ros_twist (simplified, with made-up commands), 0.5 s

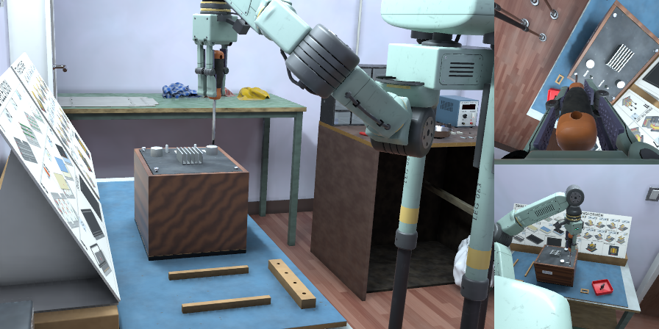R 615 -108 303, 0 0 -100, 82 57 0, 28. Base. Camera 869 1120 441, -25 -94 -24, -97 25 4

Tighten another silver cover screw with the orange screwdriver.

twist: {linear: {x: 0.002, y: 0.006, z: 0.002}, angular: {x: 0.01, y: 0.00, z: 1.69}}
gripper: {position: 0.000}
cmd_vel: {linear: {x: 0.000, y: 0.000}, angular: {z: 0.000}}
